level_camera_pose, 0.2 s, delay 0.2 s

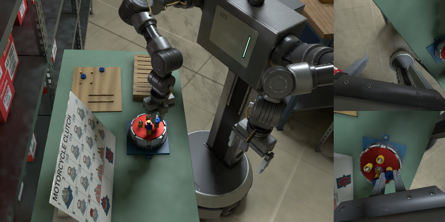R 60 1031 879, 0 100 0, 88 0 47, 22. L 322 858 609, 0 100 0, -62 0 78, 110. Camera 1151, 7 74 67, 100 -9 0
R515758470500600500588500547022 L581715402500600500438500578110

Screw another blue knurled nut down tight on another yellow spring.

R515757470500600500590500456011
